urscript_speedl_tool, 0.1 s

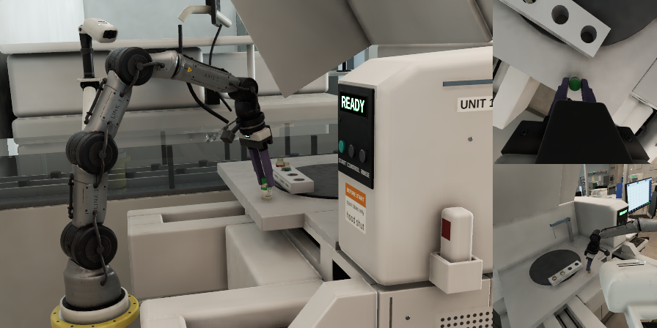R 37 330 1379, 21 97 16, 61 0 -79, 24. Camera 377, -1 20 98, 100 4 0

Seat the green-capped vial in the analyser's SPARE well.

speedl(in_tool([0.009, 0.008, -0.079, 0.00, 0.00, 0.00]), a=5)
rq_move(212)
